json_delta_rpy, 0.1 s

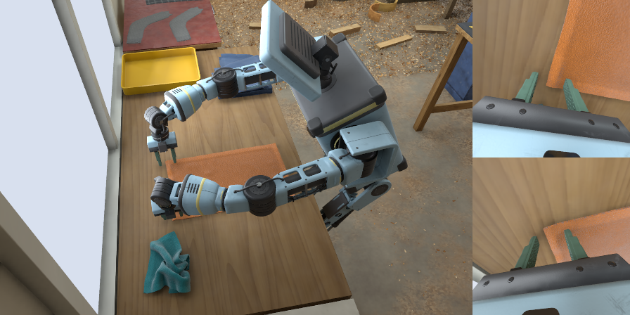R 677 -110 23, -5 21 -98, -100 -2 5, 49. L 677 154 25, -3 -21 -98, -100 -2 4, 49. Base. Camera 600 940 1198, -13 -65 -75, -98 20 0

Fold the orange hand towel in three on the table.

{"right": {"position": {"x": 0.2, "y": 0.4, "z": -1.3}}, "left": {"position": {"x": 0.1, "y": -0.3, "z": -1.6}}}
